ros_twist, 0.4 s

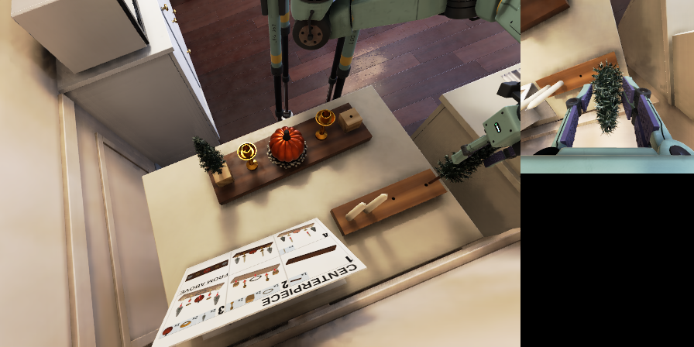R 624 371 234, 0 0 -100, -18 98 0, 49. Base. Camera 906 7 754, -34 -16 -93, -15 98 -12

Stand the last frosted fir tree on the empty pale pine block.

twist: {linear: {x: -0.065, y: -0.078, z: 0.036}, angular: {x: 0.00, y: 0.00, z: 0.00}}
gripper: {position: 0.030}
cmd_vel: {linear: {x: 0.000, y: 0.000}, angular: {z: 0.000}}
